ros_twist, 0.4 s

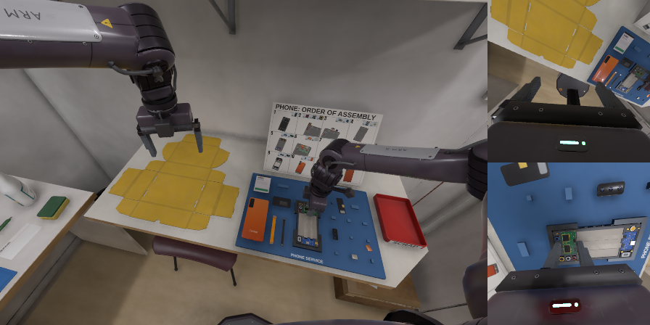R 477 -309 34, 0 0 -100, -94 35 0, 32. L 536 111 339, 0 0 -100, 0 -100 0, 110. Base. Camera 136 -12 703, 67 -9 -74, -13 -99 0

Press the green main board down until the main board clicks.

right_twist: {linear: {x: 0.000, y: 0.000, z: 0.002}, angular: {x: -0.01, y: 0.00, z: 0.00}}
right_gripper: {position: 0.000}
left_twist: {linear: {x: 0.000, y: 0.000, z: 0.000}, angular: {x: 0.00, y: 0.00, z: 0.00}}
left_gripper: {position: 0.110}
cmd_vel: {linear: {x: 0.000, y: 0.000}, angular: {z: 0.000}}
